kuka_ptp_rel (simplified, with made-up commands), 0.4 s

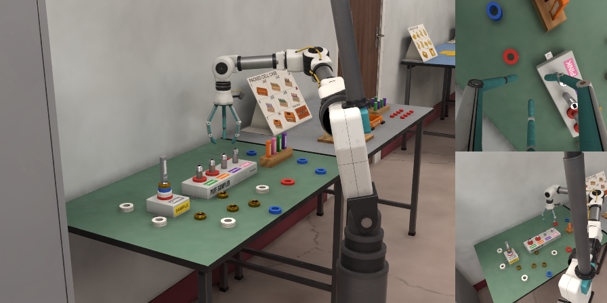R joints -12 107 19 84 -74 86 84, 514 -534 121, 0 1 -100, -10 99 1, 69, tips 0 -41 200, 35 20 199, -35 20 199. Torso joints 204. Base. Camera 182 1844 795, 13 -95 -29, -99 -13 -2

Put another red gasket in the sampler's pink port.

PTP_REL {A1 -5.02, A2 -2.95, A3 -1.88, A4 -8.11, A5 -0.72, A6 -5.15, A7 -9.41}
GRIP(68.8)
SET_torso({t1 -0.9})
